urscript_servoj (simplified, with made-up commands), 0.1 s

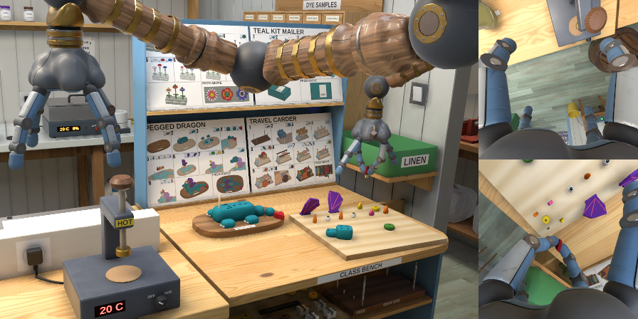R joints 91 96 -122 110 85 -58 43, 458 -622 1019, 1 -1 -100, 91 -40 1, 6, tips 0 -13 179, 137 0 164, 0 13 179, -137 0 165. L joints -23 76 70 98 -77 -111 21, 675 449 1258, 0 0 -100, 0 -100 0, 195, tips 0 110 179, 110 0 179, 0 -110 179, -110 0 179. Torso joints 520. Base. Camera -66 1056 1490, 51 -82 -26, -84 -54 4
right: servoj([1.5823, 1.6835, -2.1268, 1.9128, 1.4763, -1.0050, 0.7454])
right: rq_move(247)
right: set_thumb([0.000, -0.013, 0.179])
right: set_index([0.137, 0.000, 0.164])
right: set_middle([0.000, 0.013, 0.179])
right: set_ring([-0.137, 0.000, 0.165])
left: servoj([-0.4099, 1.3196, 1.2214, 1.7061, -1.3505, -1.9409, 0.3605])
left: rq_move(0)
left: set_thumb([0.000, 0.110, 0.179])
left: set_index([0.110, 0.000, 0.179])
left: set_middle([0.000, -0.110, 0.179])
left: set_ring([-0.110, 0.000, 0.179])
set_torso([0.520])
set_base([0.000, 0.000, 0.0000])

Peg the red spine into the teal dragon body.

right: servoj([1.4956, 1.6619, -2.1135, 1.9161, 1.4656, -1.0296, 0.8504])
right: rq_move(255)
right: set_thumb([0.000, -0.011, 0.178])
right: set_index([0.136, 0.000, 0.165])
right: set_middle([0.000, 0.009, 0.177])
right: set_ring([-0.136, 0.000, 0.166])
left: servoj([-0.4124, 1.3128, 1.2277, 1.7081, -1.3443, -1.9360, 0.3618])
set_torso([0.526])
set_base([0.000, 0.000, -0.0004])
